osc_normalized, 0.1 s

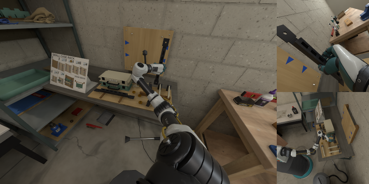R 375 -737 287, 29 -94 -18, -96 -29 2, 22, tips 15 30 124, 20 67 125, 3 67 125, -13 67 122, -27 65 109. Base. Head -51 36. Camera 80 -72 558, 47 -63 -62, -78 -63 6

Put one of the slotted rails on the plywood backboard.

[-0.001, -0.005, -0.003, 0.000, 0.000, 0.000, 0.84, 0.000, 0.000, 0.000, 0.000, 0.000, 0.000, 0.000, 0.000, 0.000, 0.000, 0.000, 0.000, 0.000, 0.000, 0.000, 0.074, -0.081, 0.002, 0.000, 0.000]
